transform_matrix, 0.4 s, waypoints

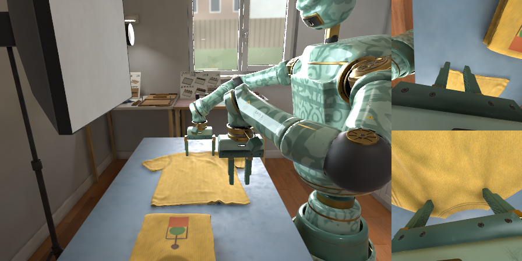R 507 -236 15, 0 0 -100, 100 0 0, 110. L 393 235 133, 0 -1 -100, 100 1 0, 30. Base. Camera 482 839 461, 4 -95 -30, -100 -3 -2
right matrix: -0.001 1.000 0.001 0.507 1.000 0.001 -0.001 -0.236 -0.001 0.001 -1.000 0.015; gripper: 0.110
left matrix: -0.013 1.000 -0.003 0.393 1.000 0.013 -0.010 0.235 -0.010 -0.004 -1.000 0.133; gripper: 0.030
base: 0.000 0.000 0.000

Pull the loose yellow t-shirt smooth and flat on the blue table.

right matrix: 0.000 1.000 -0.001 0.506 1.000 0.000 -0.004 -0.270 -0.004 -0.001 -1.000 0.014
left matrix: -0.013 1.000 -0.004 0.393 1.000 0.013 -0.009 0.235 -0.009 -0.004 -1.000 0.133
